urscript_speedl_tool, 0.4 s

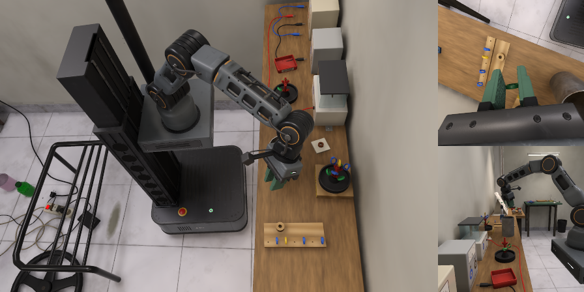R 23 834 385, -30 91 -28, -42 14 90, 21. Base. Camera 1028, -13 84 52, 99 15 0

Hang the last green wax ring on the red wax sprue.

speedl(in_tool([-0.181, 0.212, -0.086, 0.25, -0.73, -1.46]), a=5)
rq_move(198)
set_base([0.000, 0.000, 0.000])
